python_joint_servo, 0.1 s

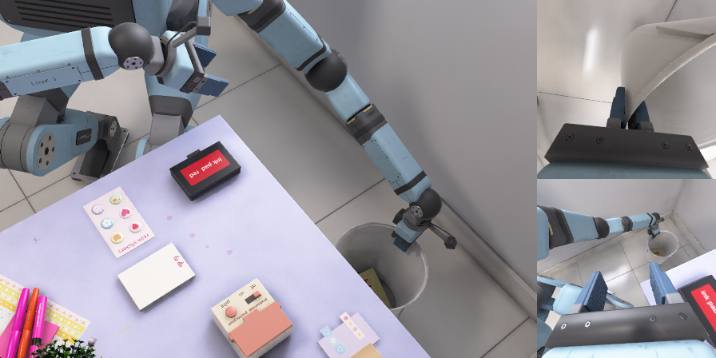R joints 88 -13 -86 100 95 -43 172, 255 325 853, -37 69 -62, 88 47 0, 66. L joints -14 35 33 53 50 -66 2, 227 805 267, 11 -9 -99, 81 -56 14, 10. Torso joints 28. Camera 1032 519 1724, -54 -5 -84, -15 99 3
right.servo_j([1.535, -0.227, -1.507, 1.741, 1.655, -0.747, 3.004])
right.gripper.move(0.066)
left.servo_j([-0.245, 0.617, 0.569, 0.921, 0.877, -1.159, 0.031])
left.gripper.move(0.010)
torso.move(0.028)

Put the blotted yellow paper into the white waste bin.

right.servo_j([1.535, -0.227, -1.507, 1.742, 1.655, -0.747, 3.004])
left.servo_j([-0.188, 0.617, 0.552, 0.810, 0.887, -1.109, -0.036])
left.gripper.move(0.000)
